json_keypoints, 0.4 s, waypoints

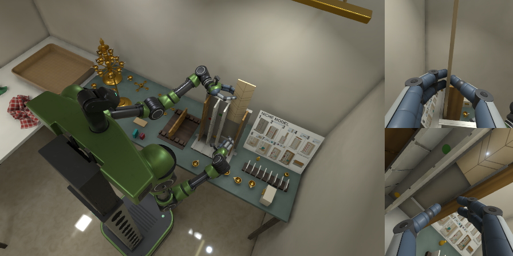R 590 -294 1051, 97 17 -14, 21 -49 85, 30, tips 0 -24 145, 12 23 147, -12 23 147. L 689 -218 1308, 19 -98 2, -98 -19 0, 0, tips 0 8 145, 12 -9 146, -12 -9 146. Base. Camera -175 -521 2276, 47 30 -83, 61 -79 6
{"right": {"points": [473.0, -314.7, 1067.7, 584.8, -281.6, 1030.0, 595.1, -306.0, 1072.1], "thumb": [0.0, -23.8, 145.3], "index": [11.5, 23.0, 146.7], "middle": [-11.5, 23.0, 146.5]}, "left": {"points": [666.0, -100.2, 1305.9, 679.0, -219.9, 1308.2, 698.7, -216.1, 1308.2], "thumb": [0.0, 7.8, 144.7], "index": [11.5, -9.2, 145.8], "middle": [-11.5, -9.2, 145.8]}, "base": [0.0, 0.0, 0.000]}

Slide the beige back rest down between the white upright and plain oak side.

{"right": {"points": [474.5, -296.2, 1099.2, 581.8, -276.5, 1043.4, 595.3, -276.8, 1091.5], "thumb": [0.0, -23.7, 145.2], "index": [11.5, 23.4, 146.6], "middle": [-11.5, 23.2, 146.5]}, "left": {"points": [666.3, -100.1, 1303.6, 679.4, -219.8, 1305.9, 699.0, -216.0, 1305.9], "thumb": [0.0, -8.2, 137.7], "index": [11.5, 10.4, 135.2], "middle": [-11.5, 10.5, 135.1]}}
